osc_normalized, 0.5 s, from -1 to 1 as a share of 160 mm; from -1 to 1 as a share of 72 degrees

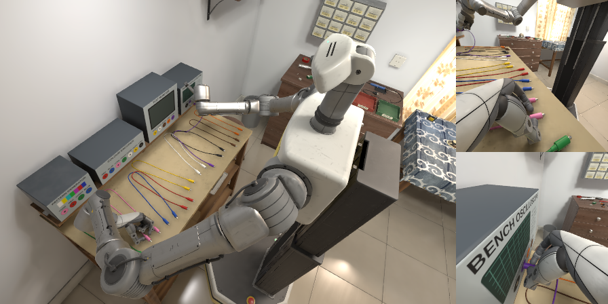R 691 -365 879, 50 6 -86, -3 -100 -9, 0, tips 18 43 122, 19 63 124, 7 48 68, -11 46 60. L 446 319 759, -62 11 -78, 15 99 2, 6, tips 17 -35 122, 18 -67 124, 7 -47 80, -11 -43 72. Base. Camera 97 532 1744, 22 -61 -76, -87 -48 13

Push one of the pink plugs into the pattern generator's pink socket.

[-0.015, -0.001, -0.003, 0.000, 0.000, 0.000, 1.00, -0.016, -0.078, 0.067, -0.024, 0.074, 0.079, 0.000, 0.000, 0.000, 0.000, 0.000, 0.000, 0.001, 0.002, -0.010, 0.000, 0.000, 0.000, 0.93, 0.005, -0.017, 0.000, 0.007, 0.025, 0.002, 0.000, 0.000, 0.000, 0.000, 0.000, 0.000, 0.002, 0.000, 0.000]
